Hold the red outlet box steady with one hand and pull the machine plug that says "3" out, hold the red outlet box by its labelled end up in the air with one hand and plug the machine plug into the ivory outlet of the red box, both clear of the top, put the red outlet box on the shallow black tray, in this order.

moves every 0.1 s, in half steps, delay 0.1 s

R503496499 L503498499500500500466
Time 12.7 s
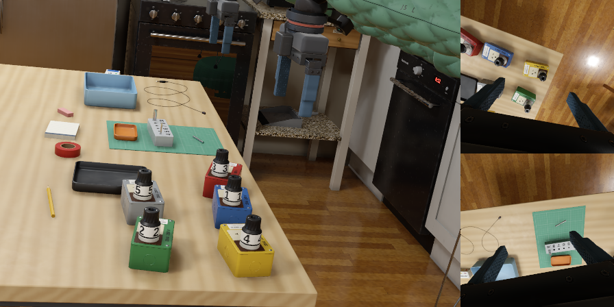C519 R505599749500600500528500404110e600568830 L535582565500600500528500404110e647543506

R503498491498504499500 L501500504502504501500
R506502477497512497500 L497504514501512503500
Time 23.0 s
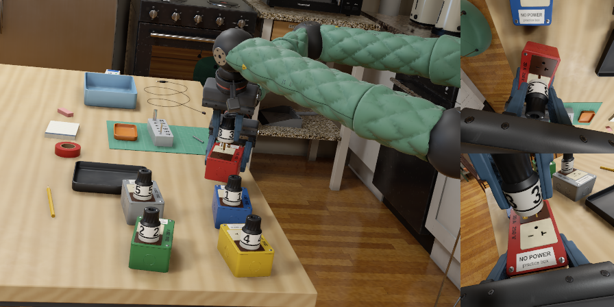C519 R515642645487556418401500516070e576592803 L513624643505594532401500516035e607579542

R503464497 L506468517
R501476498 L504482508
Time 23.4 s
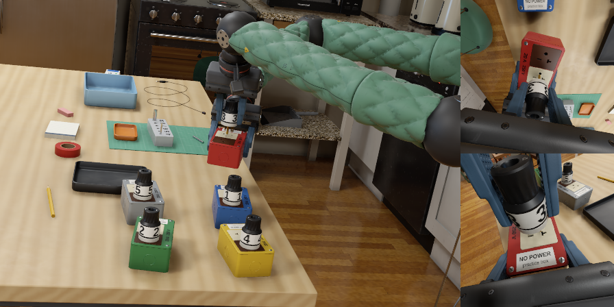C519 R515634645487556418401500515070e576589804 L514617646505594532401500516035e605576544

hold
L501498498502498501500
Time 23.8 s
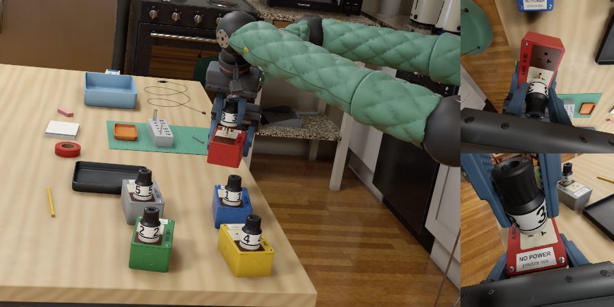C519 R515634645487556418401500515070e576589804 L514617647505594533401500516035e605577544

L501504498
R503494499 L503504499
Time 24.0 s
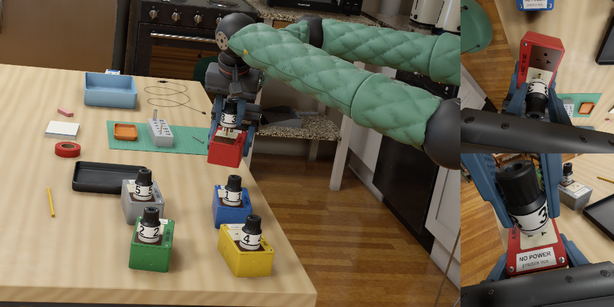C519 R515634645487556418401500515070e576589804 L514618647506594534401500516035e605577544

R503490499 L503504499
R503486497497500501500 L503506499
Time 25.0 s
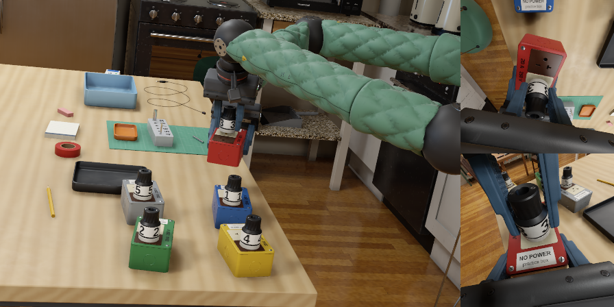C519 R515633644488554417401501515070e576589804 L514620646506594534401500516035e606579543

L503514503499500496500e488506521
R501480496494500504500 L503516503498500493500e484510526
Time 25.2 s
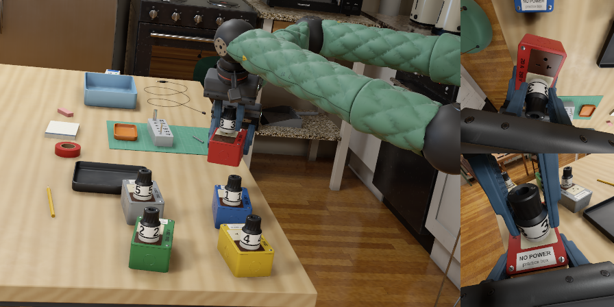C519 R515633644487554417401501516070e576589804 L514620646506594534401500516035e606579544

R501478496492500504500 L505514504501500504500e495518509
R501478496492500504500e498520495 L508516503503500514500e505522491
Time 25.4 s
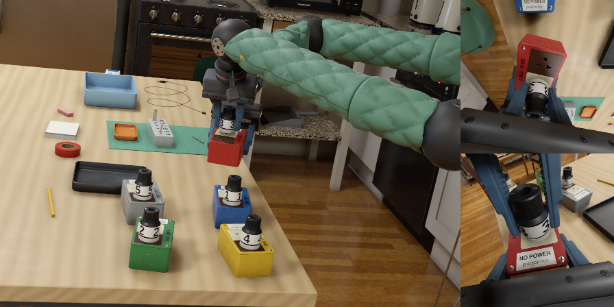C519 R515633644487554417401501516070e576589804 L513621646509594533401503517035e605578545

R505480493492500504500 L506520500501500503500
L502512501498500487500
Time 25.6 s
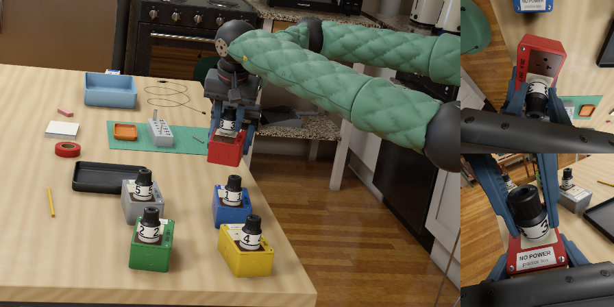C519 R515633645488553416401501515070e576591804 L514621646503594534401498516035e606579542

R503480499493500502500 L502520505499500497500
R501478498492500504500 L504520506502500513500
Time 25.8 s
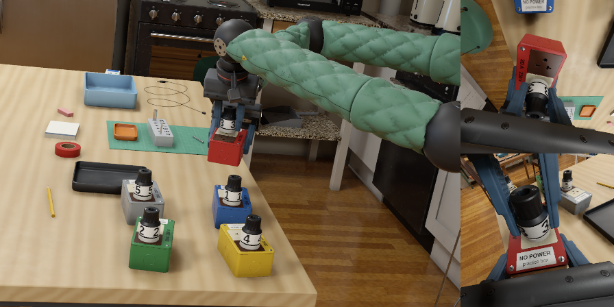C519 R515632644487552415401501516070e576590804 L514621646508594534401502517035e605578544

R504476495492500505500 L506518502501500503500
R504472495 L504516501500500489500
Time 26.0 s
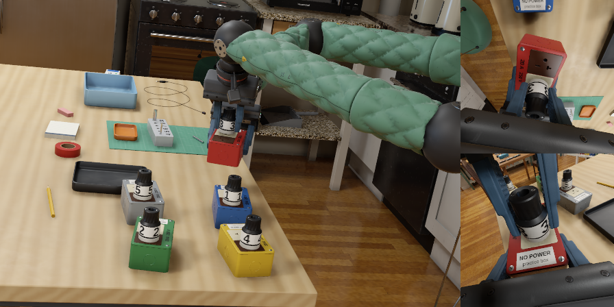C519 R515633644487551415401501515070e577591805 L513621646504594534401498517035e606579543

R503476499492500504500 L502520505501500498500
R503476499490500503500 L505522504502500513500
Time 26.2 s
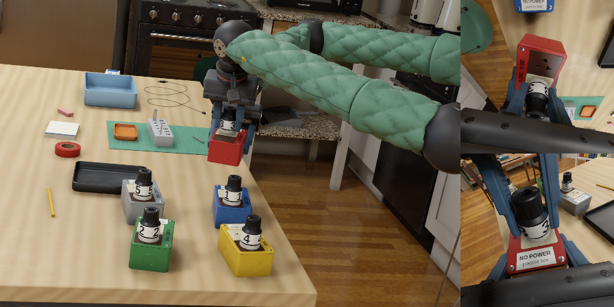C519 R515632644487550414401501516070e577591805 L514621646508594534401502517035e605579544

R504474495e499520496 L506522500499500502500e495514509
R504472495492500504500e499520496 L504520501498500489500
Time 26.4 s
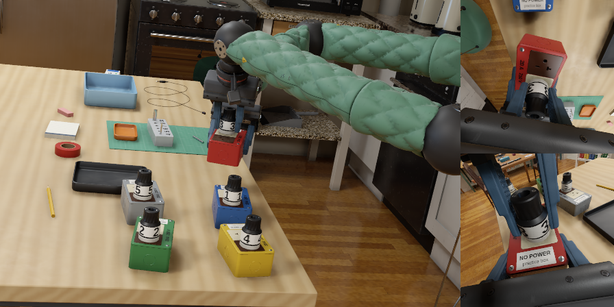C519 R515633644487548414401501515069e577592805 L514622646504594535401498517035e606579543

R503474499490500503500e499520496 L503522503498500499500
L505524504502498513500
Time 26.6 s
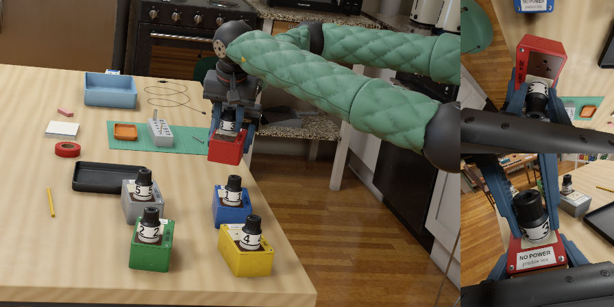C519 R515632644487548413401501516070e577592805 L514621646508594534401502517035e605578544

R503474497492500505500 L504520501501498503500
L504520501498500489500
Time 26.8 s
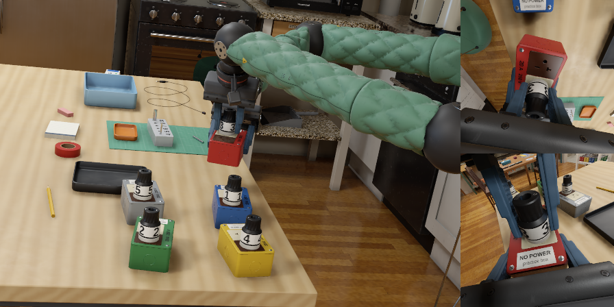C519 R515632644486547413401500515070e578593806 L514622646504594534401498516035e606579543

R502476501 L503522503498500493500
L503522503501500503500
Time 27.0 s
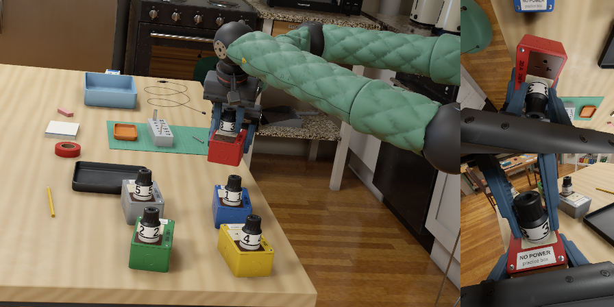C519 R515632644487546412401502516070e578594806 L514622646508594534401502517035e605579544

R503480497494500504500 L506512500501500504500
R505486498 L506504500
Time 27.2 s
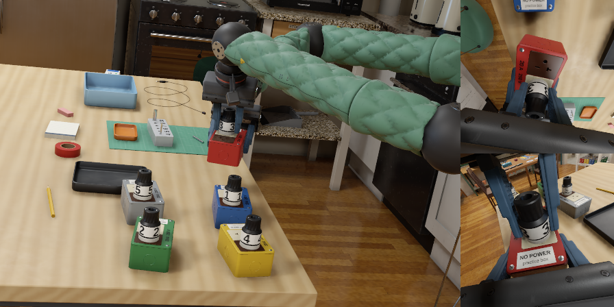C519 R515632644487545412401501515069e578594806 L513622646507594535401501516035e606579544

R504494499 L503500503
R502500501 L503498503
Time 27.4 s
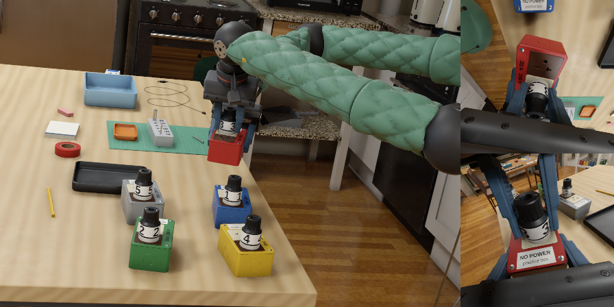C519 R515631644486544411401500515070e578594806 L514621646506594534401500516035e606579543

hold
L504498499502500501500
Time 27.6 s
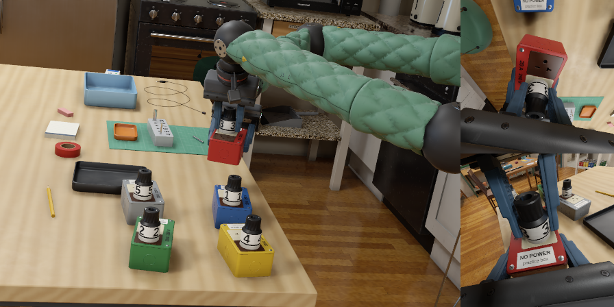C519 R515631644486544411401500515070e578595806 L514621646506594533401500516035e605579544

L504496499
hold
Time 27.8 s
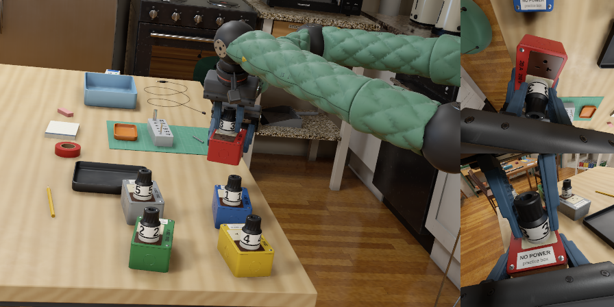C519 R515631644486544411401500515070e578595806 L514622646506594533401500516035e605579544

L504496501502500501527
hold
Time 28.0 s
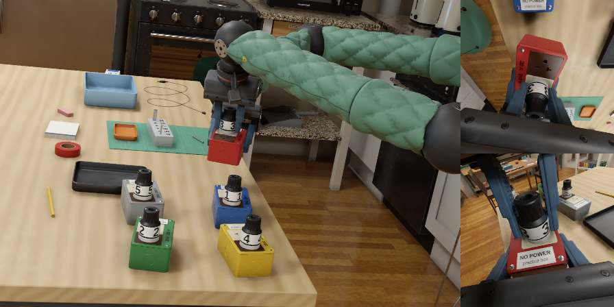C519 R515631644486543411401500515070e578595806 L514622646505594533401500516035e605579544

hold
hold
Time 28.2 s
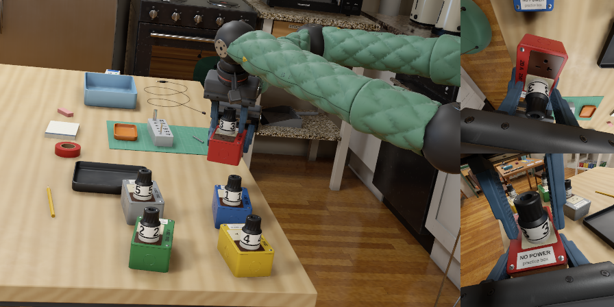C519 R515632644486543411401500515070e578595806 L514621647505594534401500516060e605579544

L501494496
Re496514492 L502480490e494494511
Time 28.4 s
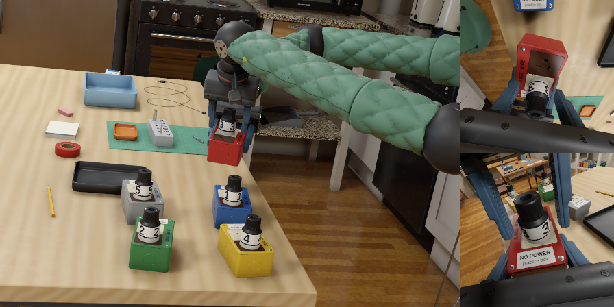C519 R515632644486543411401500515070e578595806 L514621646505594534401500516062e606579543

L500462483e495484509
L498440470500500500500e499476504
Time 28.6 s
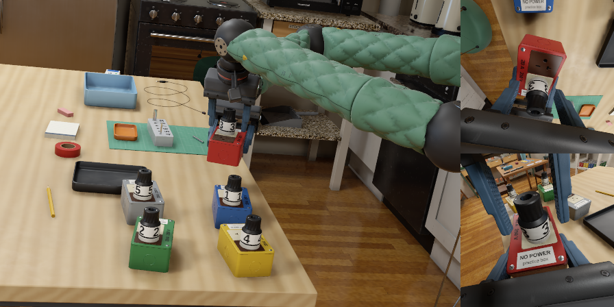C519 R515632644486543411401500515070e578596806 L513618645505594534401500516062e606576543

R503494499 L497430456
R489494494499506502500 L493428442
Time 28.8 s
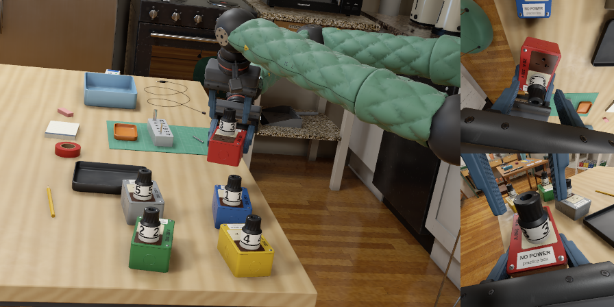C519 R515632644486543411401500515070e578596806 L513613642506594534401500516062e607574542

R474494490500514500500 L492436435
R454496487500524500500 L491444426
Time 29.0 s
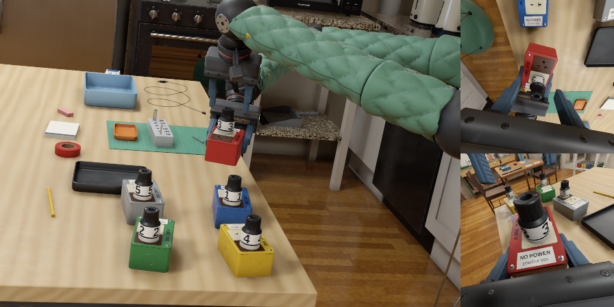C519 R513632644483543411402500518070e578595806 L512605636506594534401500516062e608571540

R441494487500532500500 L489454426e508486490
R443492488502530501500 L492468440e501488498
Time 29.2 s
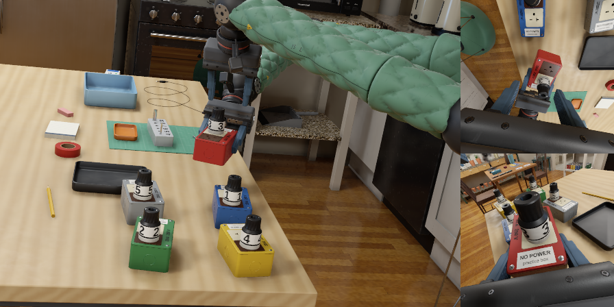C519 R505632642472543414405501531070e575587802 L510599625506594534401500516062e611568536

R445492488502530501500e478520462 L497476456
R443498488500530500500e481568463 L500488477
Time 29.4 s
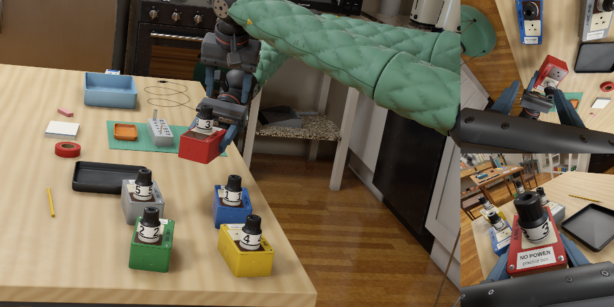C519 R499631641463544418409500541070e573587799 L510597621506594534401500517062e612567535

R438500488497534501500e480572456 L500492489
R434498489499536502500e478566449
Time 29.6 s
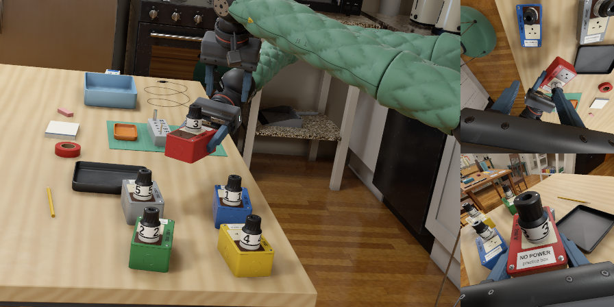C519 R493631640456544421413500549070e572591798 L509596620506594534401500516062e613566534

R435496487499534502500
R436498487499534502500 L505496498
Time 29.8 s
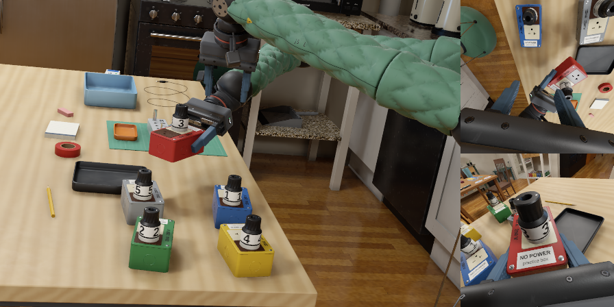C519 R486632639447544428420500560070e570597794 L509596620506594534401500516062e613567534

R438500488499534502500
R438502488500534500500e478546432
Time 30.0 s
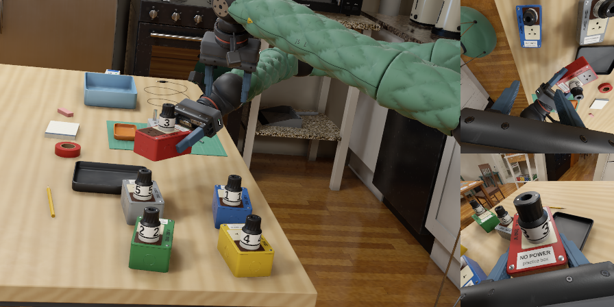C519 R479632637438544435428500569070e569603788 L509596619506594534401500516062e613567534

R438506490500534500500e476536427
R440508491499534502500e477532428
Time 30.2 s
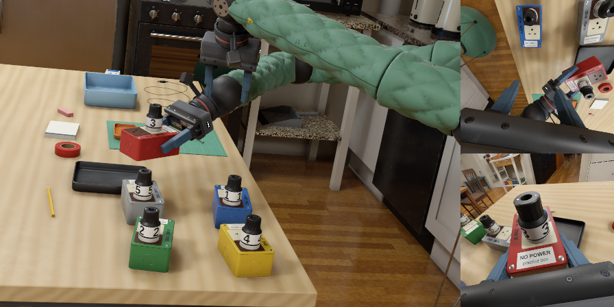C519 R472633636431544443437501577070e567607782 L509596619506594534401500516062e613566534

R441512491499534502500
R446520491502534501500e478526420
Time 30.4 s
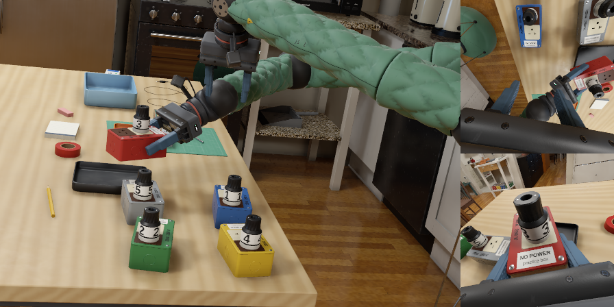C519 R465634635424544452447501585070e565610776 L509596619506594534401500516062e613566534

R450530492502534501500e480522420
R465528496499530502500e486524433
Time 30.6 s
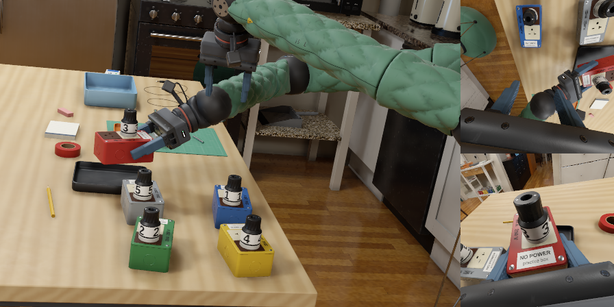C519 R457638634418544464461500592070e562613766 L509596619506594534401500516062e613566534

R483528500499522502500e492532446
R495516502502512501500
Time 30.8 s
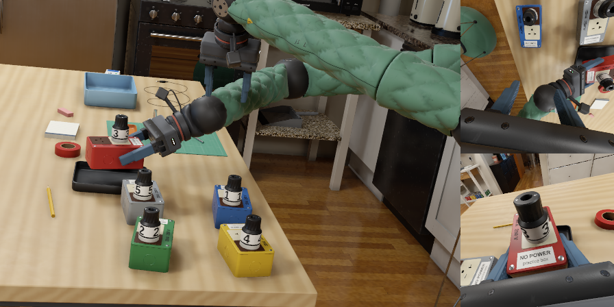C519 R455641634415544470467501595070e561614763 L509597619506594534401500516062e613566534

R502506501500506500500
hold
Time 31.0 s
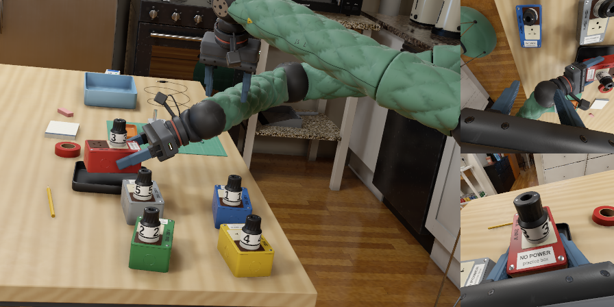C519 R454643634414544474471500596070e561616761 L509596619506594534401500516062e613566534

hold
R503508499
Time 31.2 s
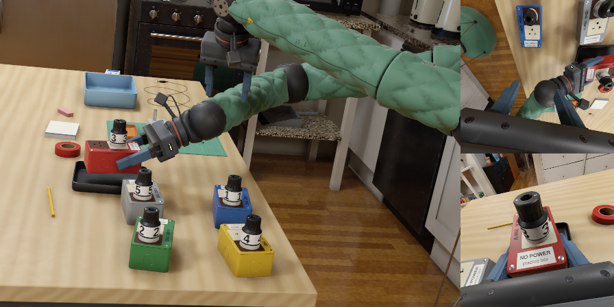C519 R454643634414544474471501596070e561617761 L509596619506594534401500516062e613566534

R503520499502500501500
R503530499e499514480
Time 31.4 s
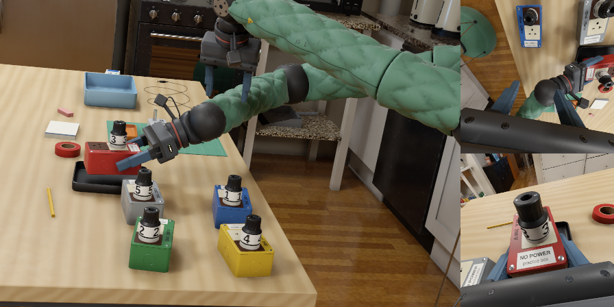C519 R454645634414544474471501596070e561617760 L509596619506594534401500516062e613566534

R503528499e493490485
R503522499e492482486
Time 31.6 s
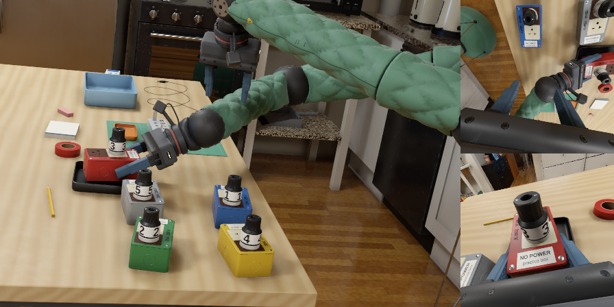C519 R454650634414544474471500596070e561617760 L509596619506594534401500516062e613566534

R502510501e492482486
hold
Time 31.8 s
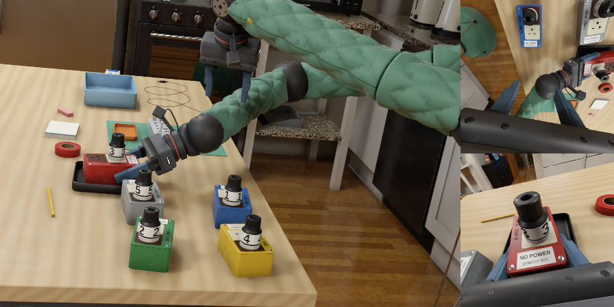C519 R454651634414544474471500596070e561615760 L509596619506594534401500516062e613566534

hold
hold
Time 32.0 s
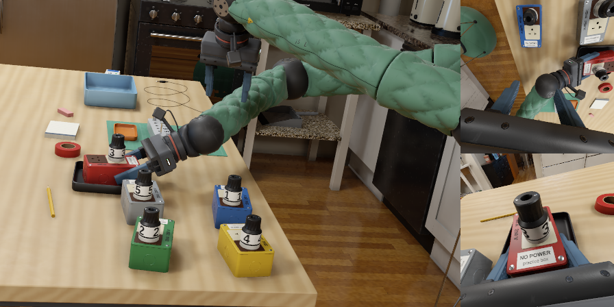C519 R454652634414544474471500596070e560614760 L509596619506594534401500516062e613566534

R503498499500500500518
hold
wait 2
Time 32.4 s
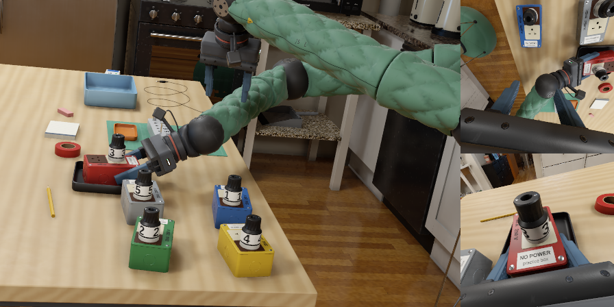C519 R454652634414544474471500596085e561614760 L509596619506594534401500516062e613566534

R506496500
R519484505
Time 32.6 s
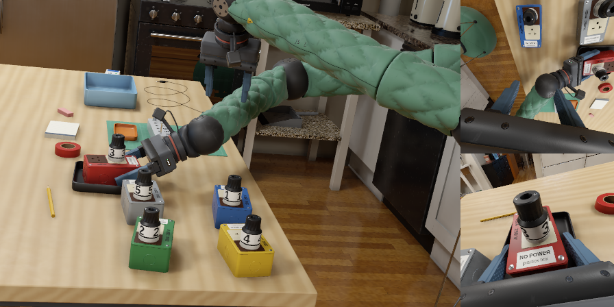C519 R454652634414544474471500596088e561614760 L509596619506594534401500516062e613566534

R537466509
R554444515
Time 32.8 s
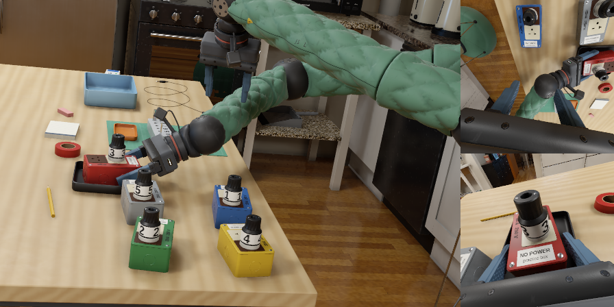C519 R456651634414544474471500596088e561614761 L509596619506594534401500516062e613566534

R567428516e504474531
R564416517e502464530
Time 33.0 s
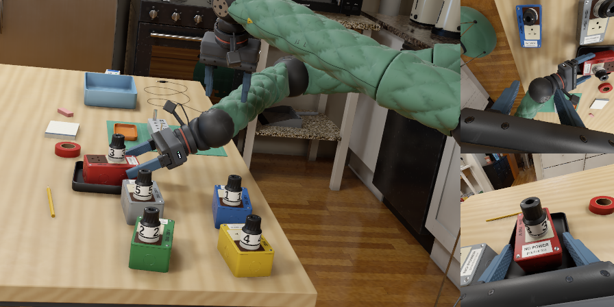C519 R463644637414544474471500596088e562610768 L509596619506594534401500516062e613566534

R557410514e500462523
R545424510
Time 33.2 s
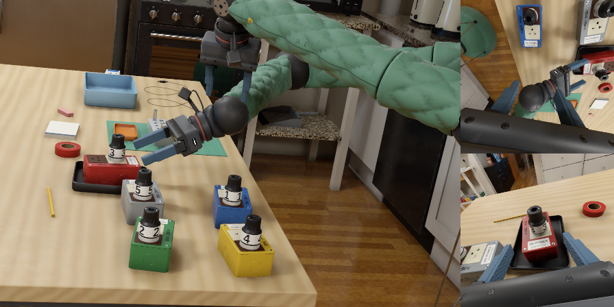C519 R468637638414544474471500596088e562608770 L509596619506594534401500516062e613566534

R530442507
R516470502
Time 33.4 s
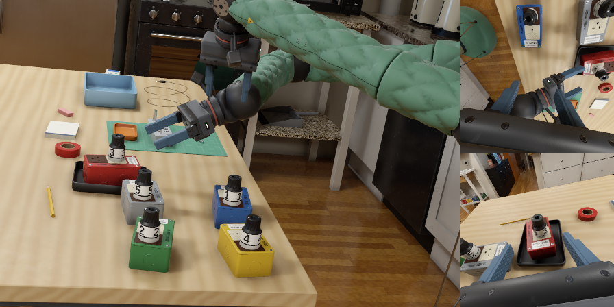C519 R473629640414544474471500596088e562604773 L509596619506594534401500516062e613566534

hold
hold
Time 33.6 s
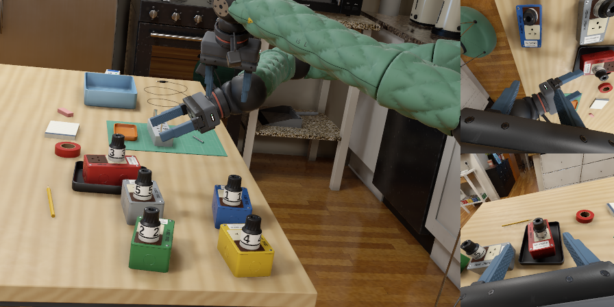C519 R475625640414544474471500596088e563603774 L509596619506594534401500516062e612567534

hold
hold
hold
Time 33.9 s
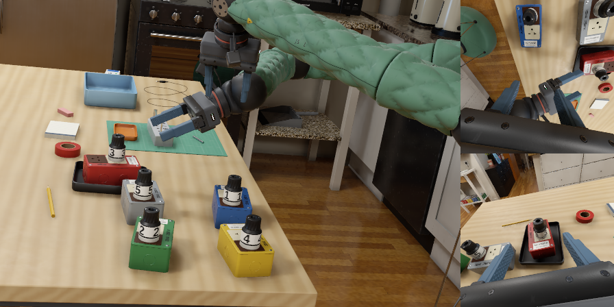C519 R475625640414544474471500596088e563602774 L509596620506594534401500516062e612567534

hold
R503494499
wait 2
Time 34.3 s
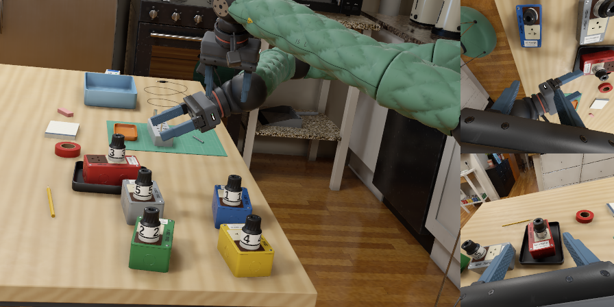C519 R475625640414544474471500596088e563602774 L509596619506594534401500516062e612566534

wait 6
R503496497
hold
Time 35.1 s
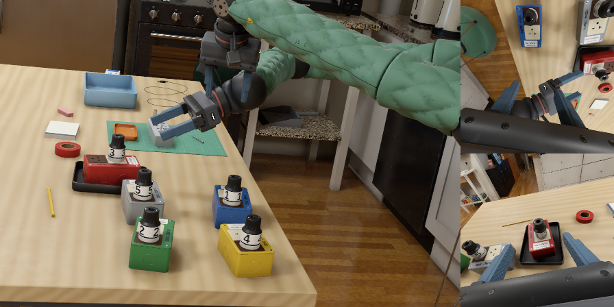C519 R475625640414544474471500596088e563602774 L509596619506594534401500516062e613566534

hold
hold
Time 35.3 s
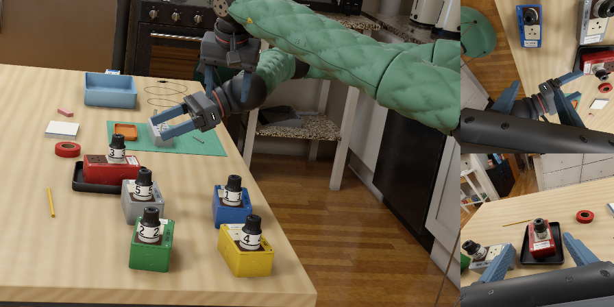C519 R475625640414544474471500596088e562602774 L509596619506594534401500516062e613566534

hold
hold
